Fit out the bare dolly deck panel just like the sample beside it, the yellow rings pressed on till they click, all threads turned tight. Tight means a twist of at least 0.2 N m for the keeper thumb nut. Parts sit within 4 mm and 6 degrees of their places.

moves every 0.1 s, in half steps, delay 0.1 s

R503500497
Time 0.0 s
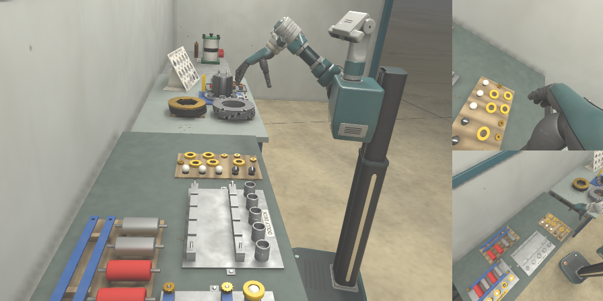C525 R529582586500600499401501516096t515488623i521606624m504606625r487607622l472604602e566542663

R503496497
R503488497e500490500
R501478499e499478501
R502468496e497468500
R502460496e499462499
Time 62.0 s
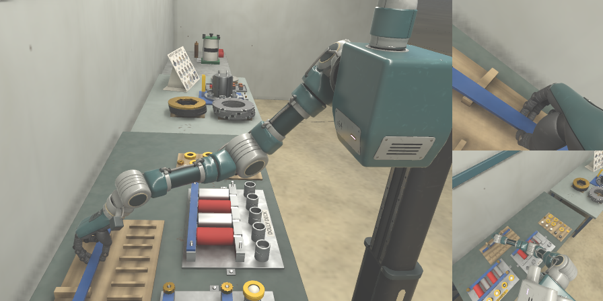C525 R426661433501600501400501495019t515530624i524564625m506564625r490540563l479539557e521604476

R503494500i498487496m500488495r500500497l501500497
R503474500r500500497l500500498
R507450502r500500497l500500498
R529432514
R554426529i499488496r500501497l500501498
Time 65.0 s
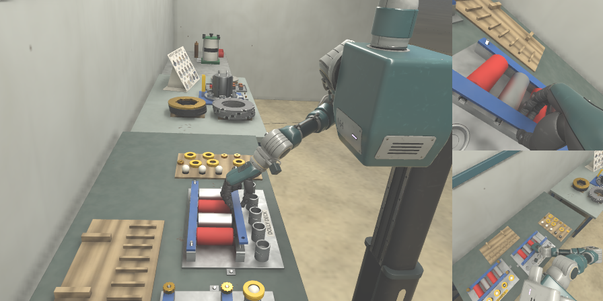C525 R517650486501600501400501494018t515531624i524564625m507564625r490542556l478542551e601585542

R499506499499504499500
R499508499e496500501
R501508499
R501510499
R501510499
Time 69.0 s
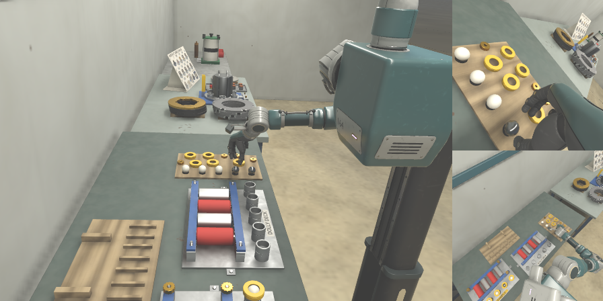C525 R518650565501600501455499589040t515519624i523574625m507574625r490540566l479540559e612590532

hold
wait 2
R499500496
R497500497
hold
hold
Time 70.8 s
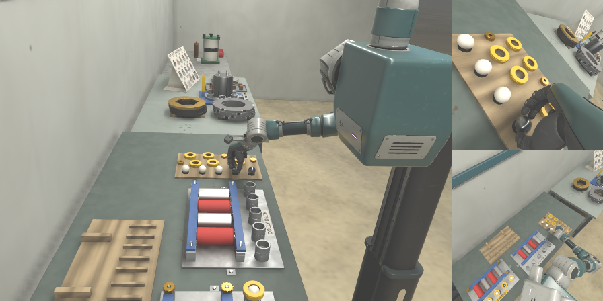C525 R518660565501600501454499589026t515526624i523567625m507567625r490540566l479539559e610594530

Rt500503499i500499499m500499499r500501500
Rt501511498i500496499m500497499r500501498l500501498
R501496499t501517496i499494498m500494498r500500497l501500497
R500480497i499493498m499493498r500500497l501500497
R500458494t501515496i499491498m499491497r500500497l501501498e507480516
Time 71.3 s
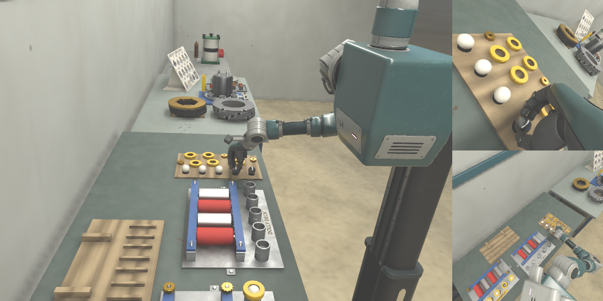C525 R518659565501600501455499589023t515528624i523566625m506566625r490540563l479539557e610594530

R504436475500494500500r500500497l501500498
R506426451500486500500r500500497l500500498
R509436425500474500500r500500497l500500498
R511456407500462500500e538464503
R513474397500456500500m500493498r500501497l500501498e538466500
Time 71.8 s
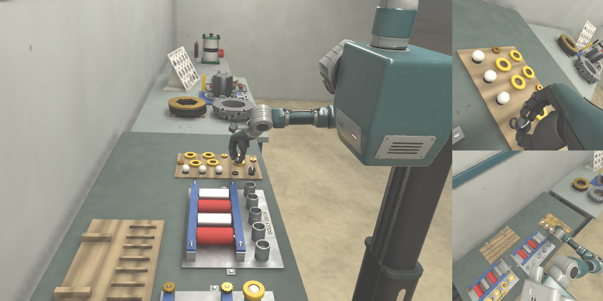C525 R520644553501600501443499582022t515528624i524565625m506565625r490540560l479540554e618586532

R513486394500452500500e537488479
R513494394500452500500e533492477
R513498394500454500500m500493497r499501499l500501498e527486488
R513500394499454499500e525494482
R513500394499452499500e519496485
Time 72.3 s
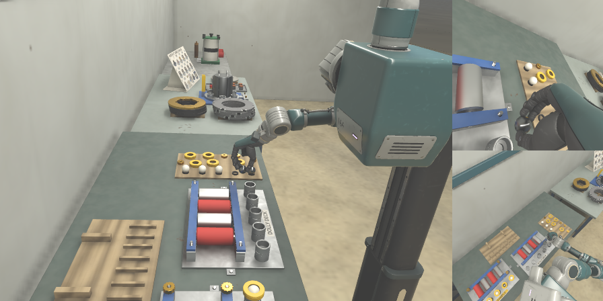C525 R524642523501600502411500546022t515528624i524565625m506565625r490541557l478542551e626583527

R513498394499452501500r500502499e510486502
R513500394499454501500e499480517
R513500394499454499500
R513500394499454499500
R510502403500456500500
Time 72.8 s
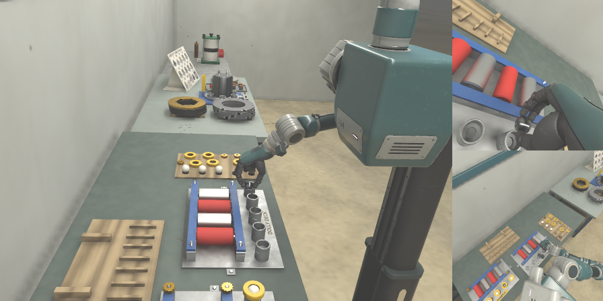C525 R528642498501600502400501509022t515528624i524565625m506565625r490543556l478542551e626581529

R506502439499472501500
R501502477
R500502497499498499500
hold
hold
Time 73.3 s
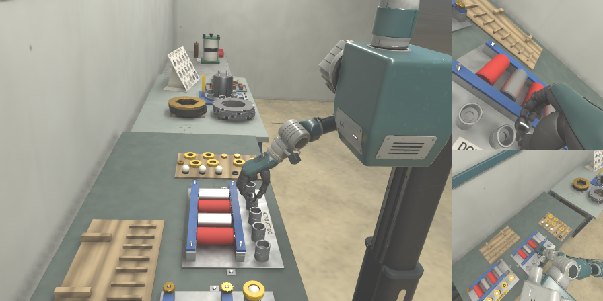C525 R529642488500600501400501492022t515528624i524565625m506565625r490543556l478542551e623582531

R500498497
hold
B497497499
B489489497
R500500500 B477478493
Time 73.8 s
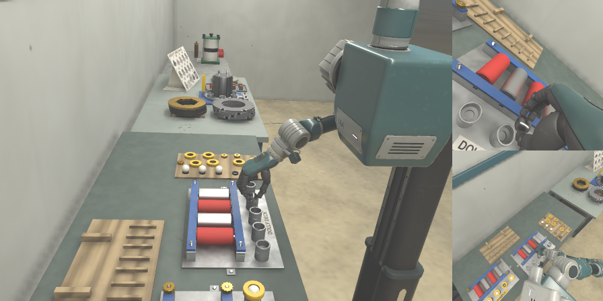C525 R530642489501600501400501492022t515528624i524565625m506565625r490543556l478542551e625581532

B466469490
B459464488
B459463488
B464467489
B474476492
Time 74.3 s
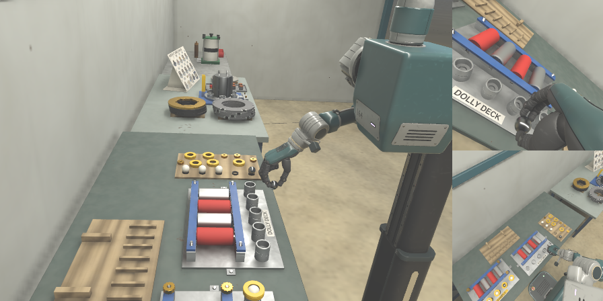C525 R552642512500600501400500496022t515528624i524565625m506565625r490543556l478542551e647581551

B486487495
hold
hold
hold
hold
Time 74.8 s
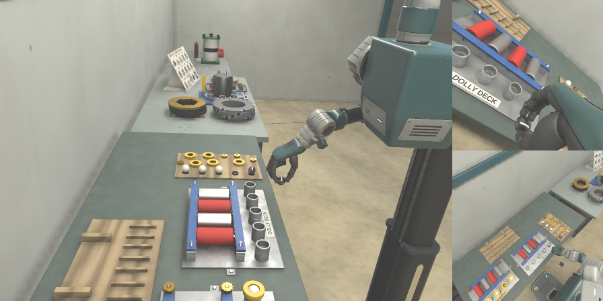C525 R554642515501600501400501497022t515528624i524565625m506565625r490543556l478542551e651582553

hold
hold
hold
hold
hold
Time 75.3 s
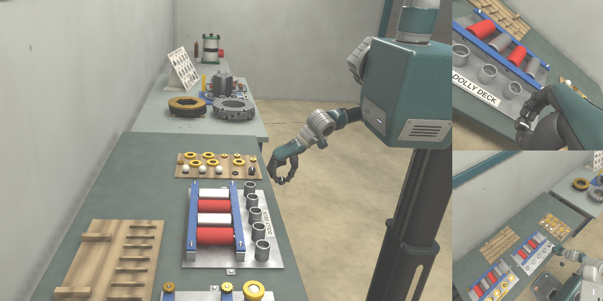C525 R555642515501600501400501497022t515528624i524565625m506565625r490543556l478542551e651582554

R491500476500494500500
R485502451500484500500
R477498426500464500500
R473498410500444500500
R469498406500432500500
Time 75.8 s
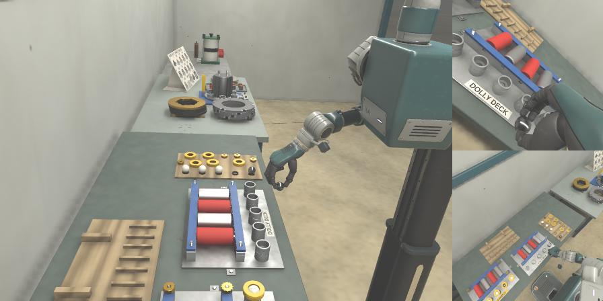C525 R551642502500600501404501473022t515528624i524565625m506565625r490543556l478542551e639588558

R469500406499430499500
R472498406499430499500
R473498404500428500500
R475498403500428500500
R472498403499428499500e382542465
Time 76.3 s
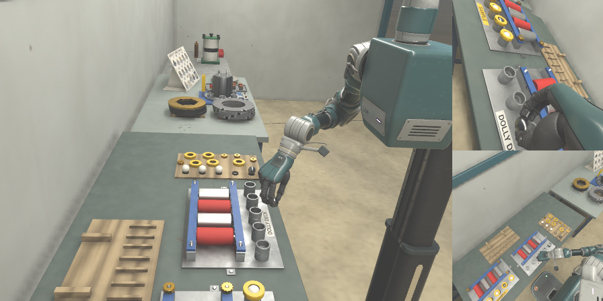C525 R543643478500600503440502420022t515528624i524565625m506565625r490543556l478542551e604597562

R472500403499430499500t500516496i498492498e384542450
R472502403497430500500e386536440
R473508402497432500500
R475514406497440500500
R482524429499462499500
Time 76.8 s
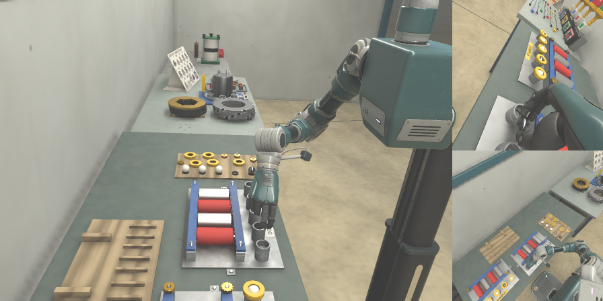C525 R535646453500600502497502400022t514528624i523565625m506565625r490543556l478542551e575607544

R491528459500484500500
R501520483
hold
hold
hold
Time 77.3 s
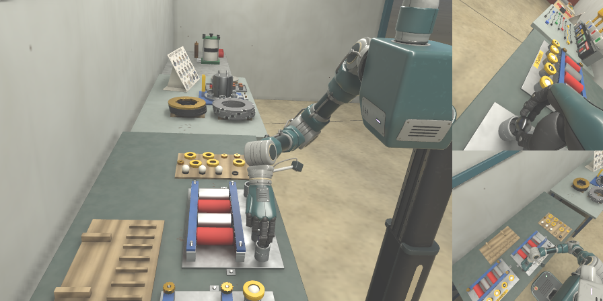C525 R534650448500600502504502400022t514528624i523565625m506565625r490543556l478542551e572609539

R502502496
R503506494
R504508496
R503510497
R501512499
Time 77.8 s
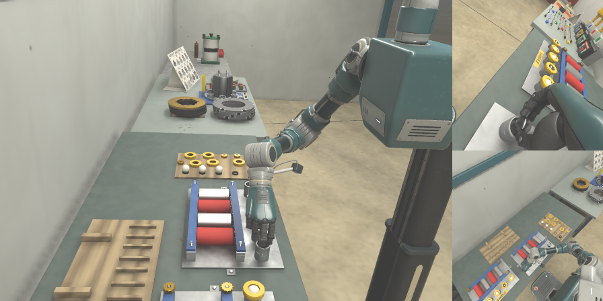C525 R534652447500600502504502400022t514528624i523565625m506565625r490543556l478542551e572609539

R501510499
R501506499
hold
hold
hold
Rt501508498i499496499m500497499
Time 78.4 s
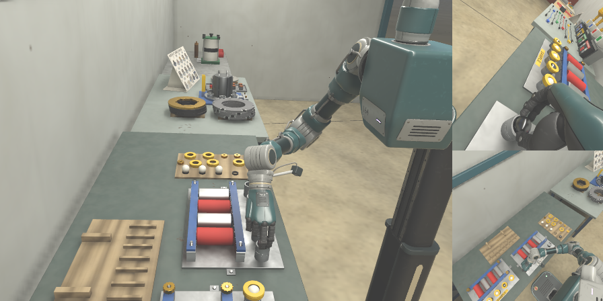C525 R535653448500600502504502400022t514528624i523564625m506565625r490543556l478542551e573610538

R500498497t499500500i500500501m500500501
R500496497t500499500i500501500m500501500
R500492497t500499500i500502500m500502500
R501480499t500496500i500504500m500504500r500499502l500499501
R503464506t500498500i500503500m500502500r500500504l501498505
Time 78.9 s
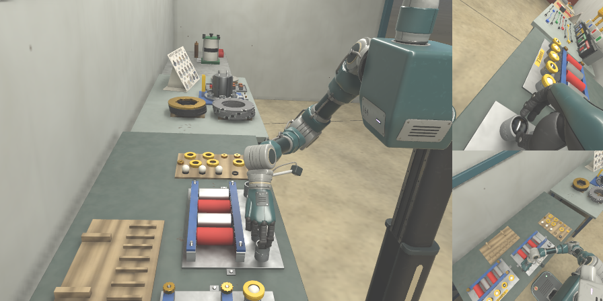C525 R534651447500600502504502400026t514526624i523567626m506567625r490543556l478541551e572609539

R493460537500506500500t500494500i500507500m500507500r500499504l500499504
R482464572500516500500r500497504l501498504
R476474594500534500500r500497504l500499504
R474484598500552500500r500499505l501499504
R476494597500562500500e572468564
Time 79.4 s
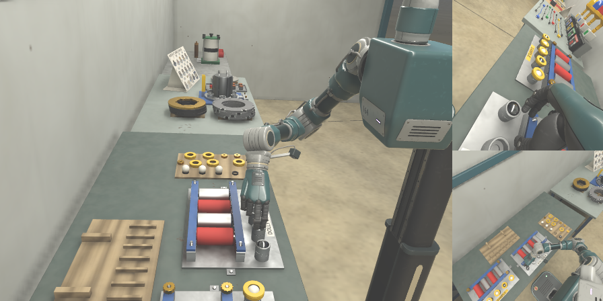C525 R530643463500600501486501401039t514520624i523574626m506574625r490540563l479539557e579601554

R477498595500566500500r500500502e573470555
R476500597501566499500r500500501l500500501e569468547
R473500597503566500500i501500500
R473500597501566501500
R476500597501566501500
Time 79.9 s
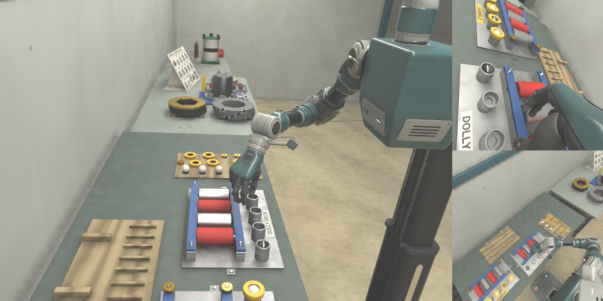C525 R523643490501600501432502427039t514520624i524574626m506574625r490540566l479539560e597594565

R476500597501566501500
R474500595500566500500
R474500598501566499500
R474500598503566500500e536520480
R474502598503566500500
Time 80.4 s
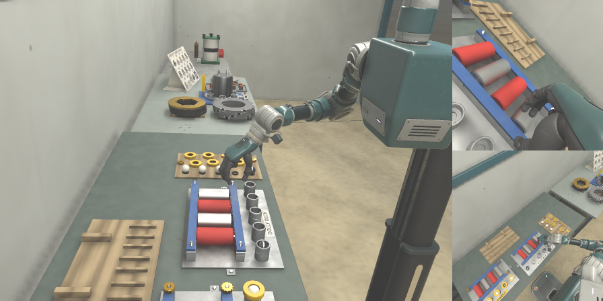C525 R516642516501600501402501479039t514520624i524574626m506574625r490540566l479539560e609593565

R476502597501566499500
R473502597501568499500
R473502597503568500500
R473506597503566500500
R474510595501564499500
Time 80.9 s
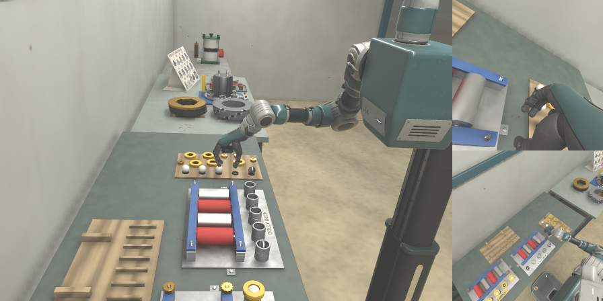C525 R508642543501600501408500539039t514520624i524574626m506574625r490540566l479539560e609602557

R476520594501554499500
R476528586501540499500
R485534558500522500500
R493534528501508501500
R500522508
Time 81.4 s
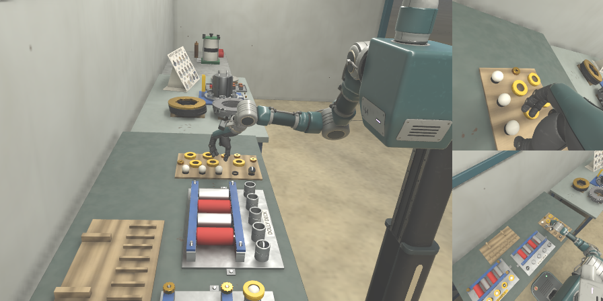C525 R503649564501600501428501570039t514520624i524574626m506574625r490540566l479539560e603606553

R501508499
hold
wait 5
R503498497
hold
R503498497
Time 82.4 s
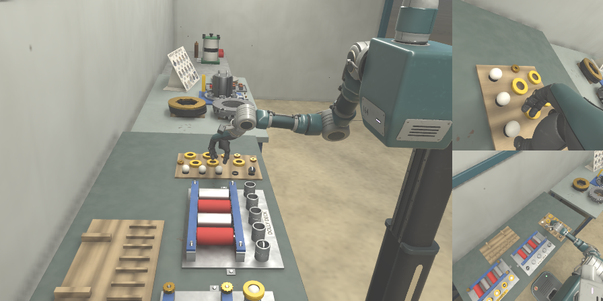C525 R503651565501600502428500570039t514520624i524574626m506574625r490540566l479539560e603606552

hold
R503506497
R503518497e499500501
R501530499e500502497
R501538499e499504493
R501534499t501505500i500494500m501495500
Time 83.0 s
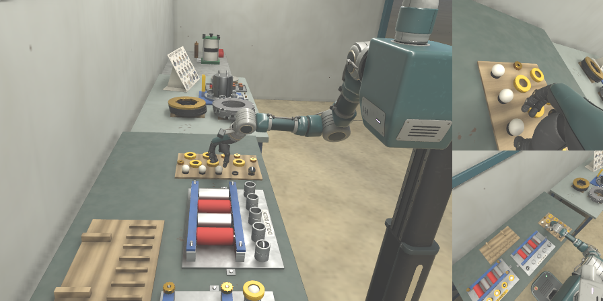C525 R503658565501600501428500570039t514520624i524574626m506574625r490540566l479539560e603607551

R504524499m501490500
R503514497t500505500i500493500m500495500
Rt500504500i500494500m500495500
Rt500504500m499500500
Rt500504500i499499499
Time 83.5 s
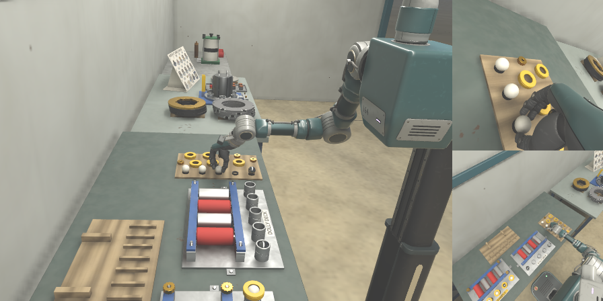C525 R503661565501600502428500570025t515526625i524566626m506567625r490540566l479539560e603608550

Rt500505499i499495499m500497499l500501499
Rt501511497i499492498m500494498r500500497l501500498
Rt502516495i499489497m500491497l501500497
R501486499r500500497l501500497
R503466497t502517495i498488497m500491497r500500497
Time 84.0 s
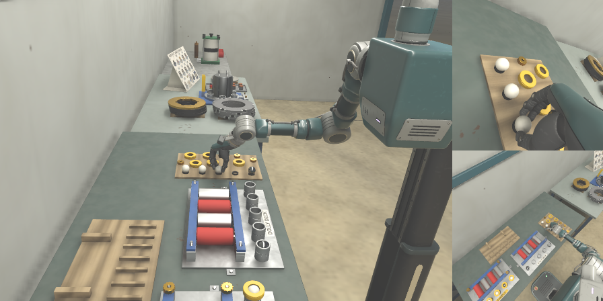C525 R503659565501600502428500570022t515528624i525565626m506565625r490540563l479539556e603608550

R508444485500494500500i498489497m500492497r500500497l501500498
R515428461500484500500r500500497l500500498
R522428436500468500500r500500497l500500498
R528448413500450500500
R533468401500438500500r500501498l500501498
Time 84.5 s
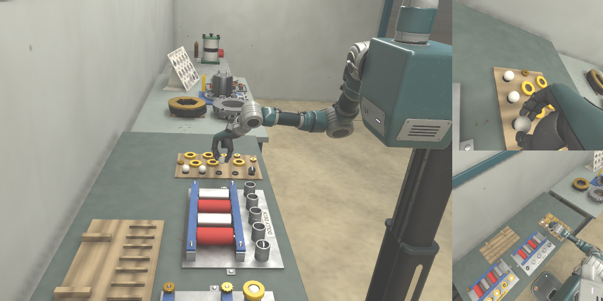C525 R506644552501600502415500552022t515527624i524564626m506565625r490540559l479539554e608603556

R536482395500434500500e527458538
R534490394499434499500
R534498394499432499500r499501499l500501499
R534500394499432499500
R535500391500434500500
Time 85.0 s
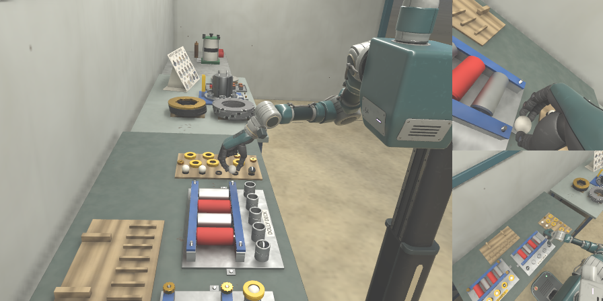C525 R516642525501600502400501493022t515527624i524564626m506565625r490541557l478541552e612593565

R533500392499434501500r500501499l500501499
R533500392497434500500
R534500394499434499500
R534500394499432499500
R532502393497432500500
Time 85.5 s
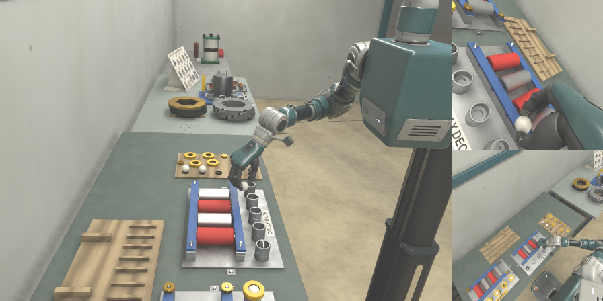C525 R525642497501600502422502437022t515527624i524564626m506565625r490542556l478542551e601591567

R532504393497434500500
R534510394500440500500
R533514395500448500500
R527522415497464500500
R517530445497484500500
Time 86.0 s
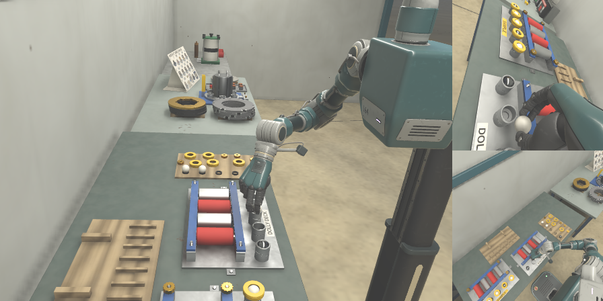C525 R533647469501600501463502407022t515527624i524564626m506565625r490542556l478542551e588600557

R511526473500496500500
R506512489
hold
R501500499
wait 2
R499504499
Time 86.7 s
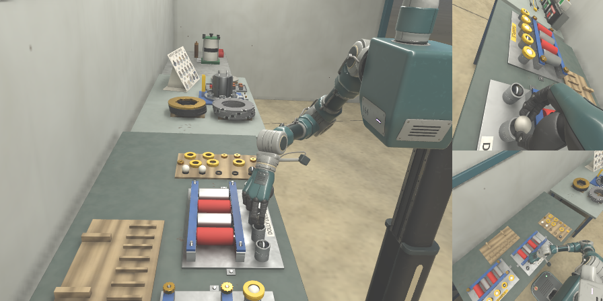C525 R534649467501600502463502407022t515527624i524564626m506565625r490542556l478542551e588603555

R499508499
R500510497
R501512499
R501512499
R501512499
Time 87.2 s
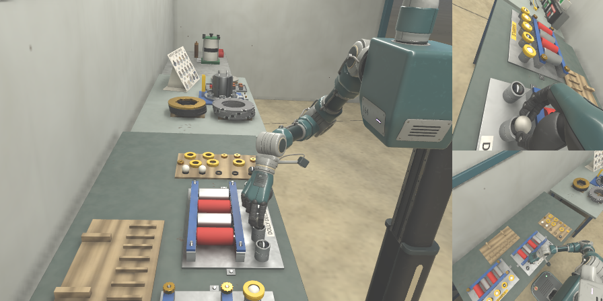C525 R533652468501600502463502407022t515527624i524564626m506565625r490542556l478542551e588603554

hold
hold
Rt503518495r500501499
hold
Rt502513497i498492498m500495499r500501500
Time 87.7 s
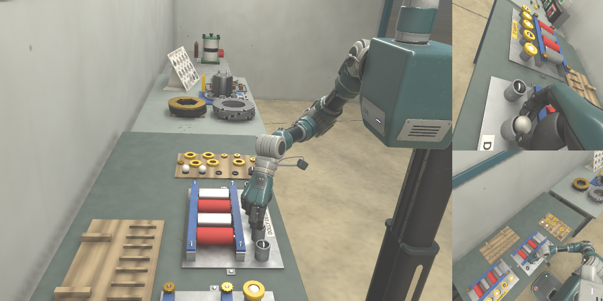C525 R533653467501600502463502407022t515527624i524564626m506565625r490543556l478542551e588604554

R503498497t500505499i499497499m500498499r500500501
Rt499500500i500501500m500501500
R503496497t500499500i500501500m500501500r500499500
R501492499t500498500i500502500m500502500
R500478500t500498500i500502500m500502500
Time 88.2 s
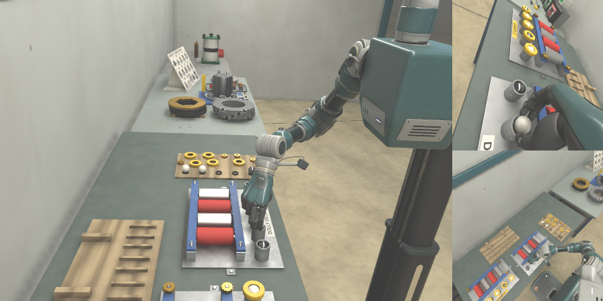C525 R534652467501600502463502407026t515525625i524566626m506566625r490542556l478542551e588603554

R498462507e498492510
R483458538500508500500t500494500i500508500m500507500r500499504l500499503
R467464570500518500500t500495500
R457476592500534500500r500497504l501498506
R454486598500548500500i499501499r500499505l500499503
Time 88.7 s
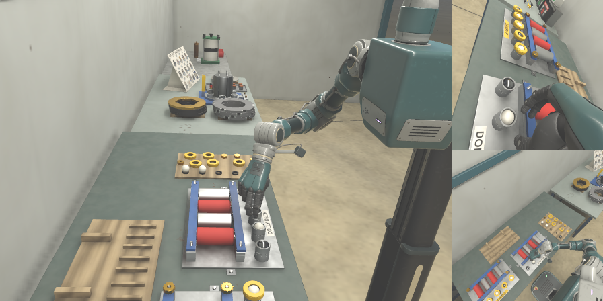C525 R528644478501600501455502411039t515520625i524574626m506573625r490541560l478541553e590596562

R454494598500556500500l500500503
R453496596501558501500r500501503l500500502
R453498596501558501500r500500502
R452500598501558501500r500500502
R453500599501560499500l501500501
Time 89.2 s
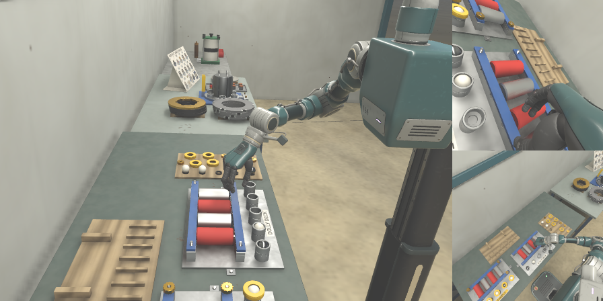C525 R515642504501600501417501445040t515519625i523574625m506574625r490540565l478540558e599589569

R454500598501558499500
R453500596503558500500
R452500598501558501500l500499501
R453500596501558501500
R454500598503558500500
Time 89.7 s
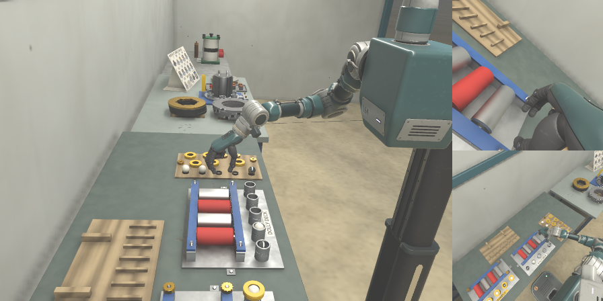C525 R501642534501600501400501501040t515519625i523574625m506574625r490540566l479539559e601593566

R453504596503560500500
R453508596503558500500
R453516593501550501500
R458524586501540501500
R473534559501522499500
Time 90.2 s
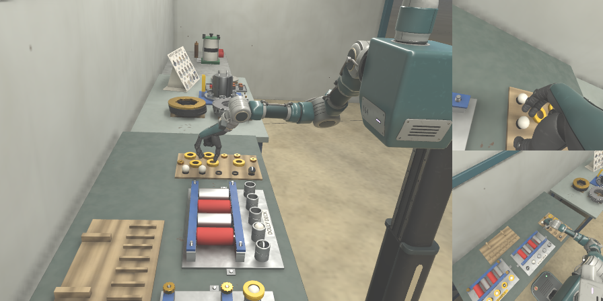C525 R489645558501600501411500545040t515519625i523574625m506574625r490540566l479539560e592599560

R488536528501508499500
R496524507
hold
hold
hold
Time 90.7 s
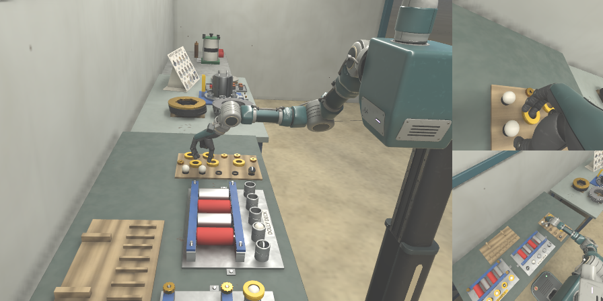C525 R486651564502600501414501551040t515519625i523574625m506574625r490540566l479539560e590600558

R503514497
R503528497
R503538497
R501538499t500504500i500498500m500497500
R501530499t500506500i500493500m500492500
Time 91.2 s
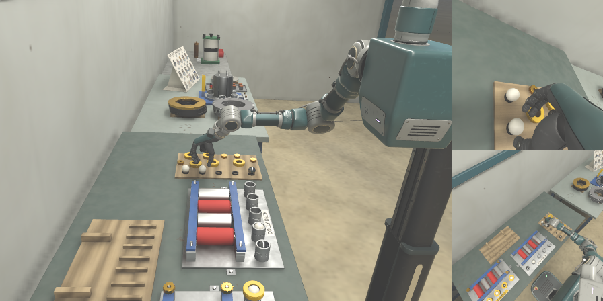C525 R487657564502600501414501551040t515519625i523574625m506574625r490540566l479539560e590603555

R502518496i500490500m500495500
R503508497t500505500i500496500m500495500
Rt500505500i500496500m500496500
Rt500505500i500501500
Rt501505499i500497500m500498499r500500499
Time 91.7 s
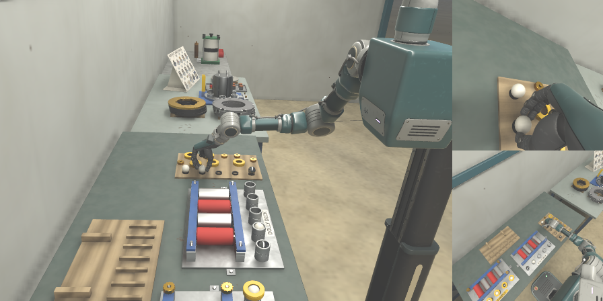C525 R486661564502600501414501550025t515526625i524567625m506566626r490540566l479539560e590603554

Rt501511497i499494499m500495498r500500497l501500498
Rt501516495i499491498m500493497
Rr500500497l501500497
Rt501517495i499489497m499491497r500500497l501500497
Rr500500497
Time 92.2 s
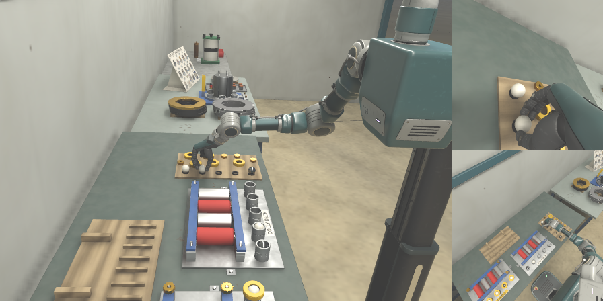C525 R487661564502600501414501550022t515528624i524566625m506566625r490540561l479539556e590603555

Rr500500497l500500498
Ri498490497r500500497l500500498
hold
Rr500501498l500501498
hold
R503488500
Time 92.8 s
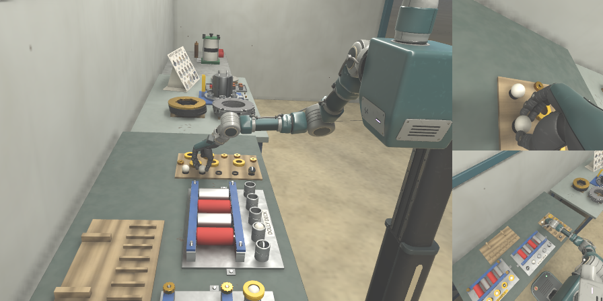C525 R487661564502600501414501550022t515528624i524565625m506565625r491540558l479540553e590603555

R501468499r499501499l500501499
R509444486501496501500
R522426462500486500500
R537428440500474500500r500501499l500501499
R548448422500462500500
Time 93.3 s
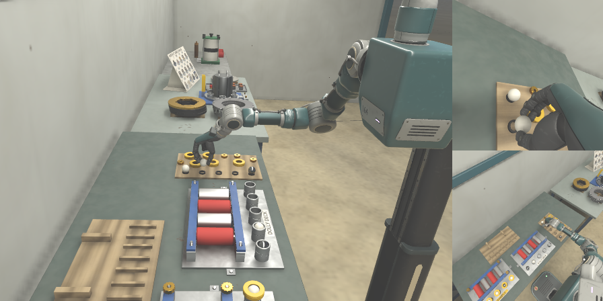C525 R490647558501600502409500542022t515528624i524565625m506565625r490541557l478541551e594599560

R554468411500454500500
R555480407499450499500
R557490406497450500500
R558496404497452500500
R560500403499452499500
